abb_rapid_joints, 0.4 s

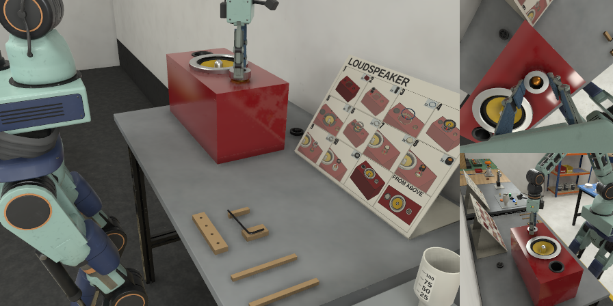R joints 19 28 23 104 -15 50 -136, 508 -9 233, 0 -1 -100, -55 -84 1, 57. Torso joints 396. Base. Camera 16 -979 549, 38 80 -47, 90 -43 0
MoveAbsJ [19.1,28.3,23.1,104.5,-14.6,50.0,-135.8], vmax, fine, tool0;
g_MoveTo 56.6;
Set_torso [395.8];
Set_base [0.0,0.0,0.0];

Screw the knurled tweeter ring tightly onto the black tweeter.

MoveAbsJ [18.8,28.7,22.7,104.5,-14.6,49.6,-134.8], vmax, fine, tool0;
g_MoveTo 46.8;
Set_base [-0.1,-0.2,0.0];
